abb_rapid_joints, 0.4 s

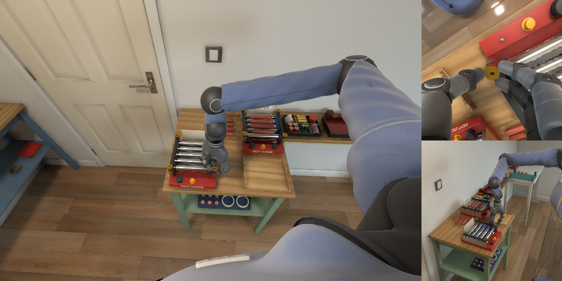R joints 73 45 -94 125 -84 -19 135, 545 -194 121, 0 0 -100, 82 57 0, 18, tips 0 -23 176, 15 19 177, -15 17 177. Torso joints 877. Base. Head -19 51. Camera 129 -31 867, 59 -20 -78, -33 -94 0
MoveAbsJ [73.1,45.0,-94.5,125.0,-83.7,-19.4,134.9], vmax, fine, tool0;
g_MoveTo 18.0;
Set_thumb [0.0,-22.5,176.0];
Set_index [15.2,19.1,177.3];
Set_middle [-15.2,17.0,177.2];
Set_torso [876.9];
Set_base [0.0,0.0,0.0];
Set_head [-19.1,50.8];

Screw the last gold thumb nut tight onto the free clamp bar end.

MoveAbsJ [74.2,45.0,-95.6,125.0,-82.8,-19.2,89.9], vmax, fine, tool0;
g_MoveTo 15.8;
Set_thumb [0.0,-21.2,176.0];
Set_index [15.2,16.9,176.5];
Set_middle [-15.2,16.6,177.1];
